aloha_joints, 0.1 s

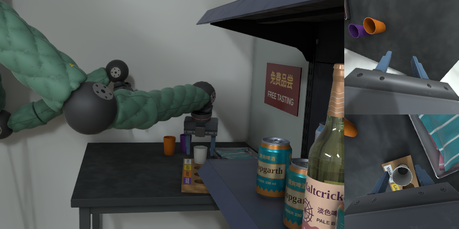R joints 47 21 -59 77 -126 78 -23, 862 -22 862, 9 23 -97, 92 -38 0, 70. L joints 6 11 -9 117 11 -102 99, 669 225 916, 30 -4 -95, -95 9 -30, 53. Torso joints 876. Base. Camera 415 -1288 1228, 26 95 -18, 97 -26 3
[0.102, 0.197, -0.159, 2.037, 0.200, -1.783, 1.720, 0.49, 0.814, 0.358, -1.030, 1.347, -2.205, 1.358, -0.405, 0.64, 0.876, 0.000, 0.000, 0.000]

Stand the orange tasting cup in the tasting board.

[0.102, 0.197, -0.159, 2.037, 0.200, -1.783, 1.720, 0.49, 0.820, 0.363, -1.028, 1.361, -2.200, 1.370, -0.398, 0.64, 0.876, 0.000, 0.000, 0.000]
